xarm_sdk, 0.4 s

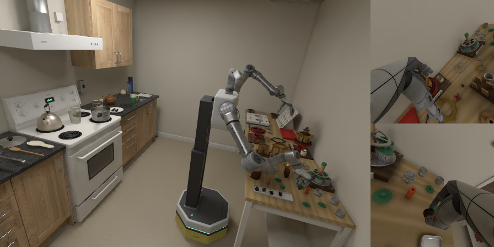R 667 -302 925, -1 0 -100, 94 -33 -1, 10, tips 15 32 134, 17 68 136, 7 48 75, -11 44 66. L 590 391 1244, 0 0 -100, -96 29 0, 104, tips 9 10 133, 25 -112 135, 7 -113 135, -11 -113 131. Base. Camera 127 -1620 1772, -23 90 -37, 96 28 9
right.set_servo_cartesian([666.5, -302.4, 925.2, -179.7, 0.2, 70.5])
right.set_gripper_position(82)
right.move_thumb(15.5, 31.8, 134.2)
right.move_index(16.9, 68.5, 135.8)
right.move_middle(6.8, 47.5, 74.6)
right.move_ring(-10.5, 43.8, 66.0)
left.set_servo_cartesian([589.9, 390.9, 1243.5, 179.8, 0.0, -106.9])
left.set_gripper_position(850)
left.move_thumb(8.8, 10.0, 133.1)
left.move_index(24.9, -112.4, 134.9)
left.move_middle(6.5, -112.6, 135.3)
left.move_ring(-11.4, -113.3, 131.3)
base.move(0.0, 0.0, 0.0)

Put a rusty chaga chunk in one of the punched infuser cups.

right.set_servo_cartesian([763.0, -254.9, 938.5, -180.0, -0.2, 91.9])
right.set_gripper_position(0)
right.move_thumb(15.4, 36.2, 133.2)
right.move_index(16.6, 64.8, 134.9)
right.move_middle(6.6, 47.4, 75.1)
right.move_ring(-10.5, 43.8, 66.5)
left.set_servo_cartesian([589.8, 391.0, 1243.6, 179.8, -0.1, -107.0])
left.move_thumb(8.8, 9.9, 133.1)
base.move(0.0, 0.1, 0.0)
